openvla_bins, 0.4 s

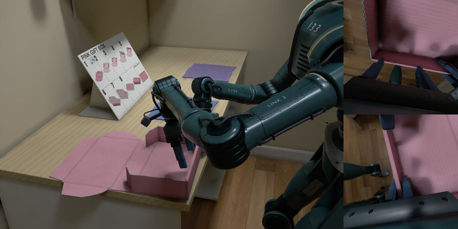R 94 113 1157, -5 100 1, -96 -5 28, 11. L 44 117 1006, 27 89 35, 26 -42 87, 86. Base. Camera 1441, -2 -90 -44

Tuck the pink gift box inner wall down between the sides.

128 128 128 128 128 128 18 130 132 129 128 128 128 189 128 128 128
